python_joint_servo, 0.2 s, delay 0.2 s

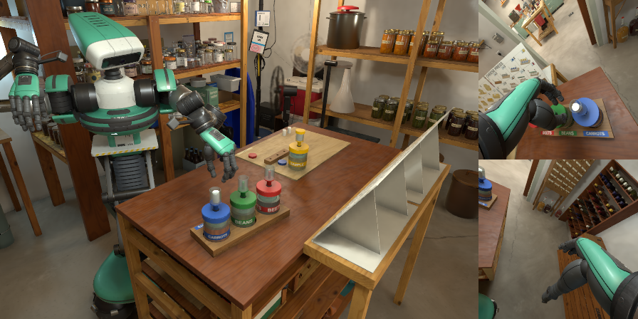R joints 98 64 -47 128 -94 108 -122, 376 -212 356, 0 0 -100, 100 0 0, 96, tips 15 -12 123, 21 106 124, 4 106 125, -13 107 122, -28 104 102. L joints 79 28 -44 71 25 -102 58, 655 277 228, 1 -1 -100, -75 -67 0, 25, tips 15 -27 125, 24 -67 126, 6 -66 125, -10 -41 60, -22 -41 53. Torso joints 286. Base. Camera 1440 76 686, -85 28 -45, 31 95 0
right.servo_j([1.714, 1.116, -0.816, 2.231, -1.637, 1.893, -2.133])
right.gripper.move(0.096)
right.move_thumb(0.015, -0.012, 0.123)
right.move_index(0.021, 0.106, 0.124)
right.move_middle(0.004, 0.106, 0.125)
right.move_ring(-0.013, 0.107, 0.122)
right.move_little(-0.028, 0.104, 0.102)
left.servo_j([1.373, 0.492, -0.764, 1.243, 0.440, -1.786, 1.014])
left.gripper.move(0.025)
left.move_thumb(0.015, -0.027, 0.125)
left.move_index(0.024, -0.067, 0.126)
left.move_middle(0.006, -0.066, 0.125)
left.move_ring(-0.010, -0.041, 0.060)
left.move_little(-0.022, -0.041, 0.053)
torso.move(0.286)
base.move(0.000, 0.000, 0.000)

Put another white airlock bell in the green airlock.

right.servo_j([1.714, 1.117, -0.816, 2.231, -1.636, 1.892, -2.134])
left.servo_j([1.240, 0.734, -0.647, 1.511, 0.505, -1.875, 1.010])
left.gripper.move(0.034)
left.move_thumb(0.015, -0.023, 0.125)
left.move_index(0.023, -0.072, 0.126)
left.move_middle(0.007, -0.071, 0.125)
left.move_ring(-0.010, -0.041, 0.065)
left.move_little(-0.021, -0.039, 0.058)
